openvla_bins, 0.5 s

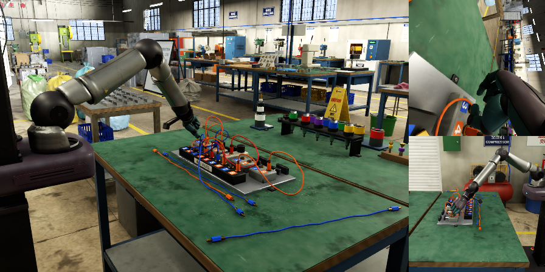R -33 5 1598, 56 73 40, -33 -25 91, 9, tips 18 30 106, 18 64 108, 6 43 74, -10 41 66, -22 39 60. Base. Camera 510, 0 -96 -27

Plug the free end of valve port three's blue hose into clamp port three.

133 136 133 127 129 128 25 128 128 128 128 128 128 128 128 128 128 128 128 128 128 128 128 128 128
